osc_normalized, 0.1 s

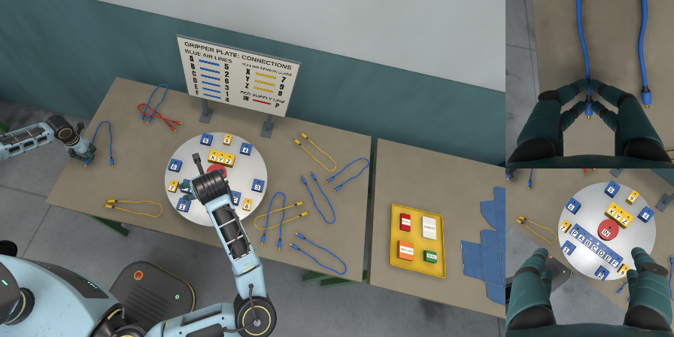R 503 -159 1108, 27 32 -91, 77 -64 0, 112, tips 19 -66 131, 19 66 131, -19 66 131, -19 -66 131. L 481 421 808, 0 0 -100, 38 -93 0, 0, tips 18 6 131, 19 -10 132, -19 -12 131, -19 10 130. Base. Camera 255 -383 1939, 40 12 -91, 43 -90 7

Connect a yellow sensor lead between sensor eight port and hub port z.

[0.000, 0.000, 0.000, 0.000, 0.000, 0.000, -1.00, 0.000, 0.000, 0.000, 0.000, 0.000, 0.000, 0.000, 0.000, 0.000, 0.000, 0.000, 0.000, -0.001, 0.001, -0.004, 0.000, 0.000, 0.000, 1.00, 0.000, 0.000, 0.000, 0.000, 0.000, 0.000, 0.000, 0.000, 0.000, 0.000, 0.000, 0.000, 0.000, 0.000, 0.000]
